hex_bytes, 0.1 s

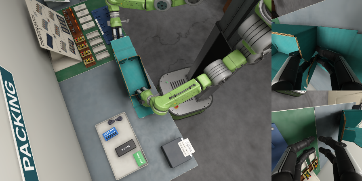R -131 997 720, 8 69 -72, 24 -72 -65, 9, tips 19 -12 147, 18 13 146, -18 13 146, -18 -12 146. L 5 1046 375, -42 75 51, 24 63 -73, 0, tips 19 1 144, 18 -10 147, -18 -8 146, -18 5 145. Base. Camera 1886, -1 93 36, 100 2 0

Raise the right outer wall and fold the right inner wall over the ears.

80A84F85875A805828E4F8007DC7FF8008237FF8008267FF8007DE7FE8008038087AE7F9826FF5800800800800800800800800800800800800800800800
